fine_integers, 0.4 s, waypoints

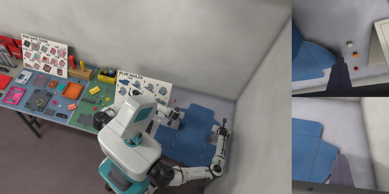R 711 -294 26, 59 17 -79, 29 -96 1, 0. L 608 39 24, 58 20 -79, -30 95 1, 0. Base. Camera -284 -373 1696, 41 34 -84, 66 -75 2
71076,-29380,2583,-28579,-4348,-9878,0,60835,3869,2429,-3773,24544,1455,0,0,0,0

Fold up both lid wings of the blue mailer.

70603,-27932,5183,-28395,-4499,-9650,47,61176,2572,5229,-3886,24495,1360,44,-47,-1,4
